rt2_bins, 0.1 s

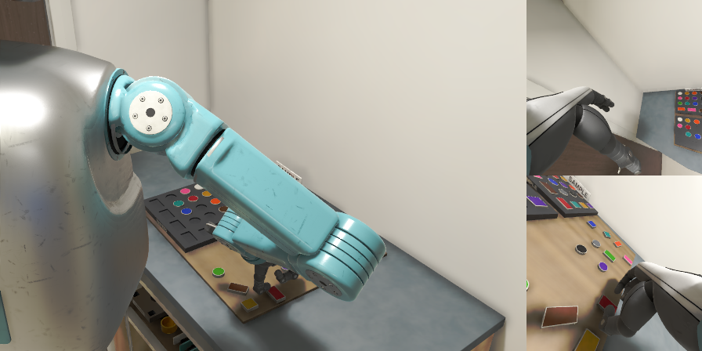R 247 -395 27, 0 0 -100, 66 -75 0, 16, tips 18 25 107, 17 68 108, 6 43 74. L 473 -8 598, 0 0 -100, -100 0 0, 96, tips 15 12 123, 21 -106 124, 4 -106 125. Base. Camera -668 -440 830, 86 7 -51, 10 -99 3

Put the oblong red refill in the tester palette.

0 128 128 127 128 128 126 214 128 128 128 128 128 128 128 128 128 128 128 128 128 128 128 0 128 128 128 128 128 128 128 128 128 128 128 128
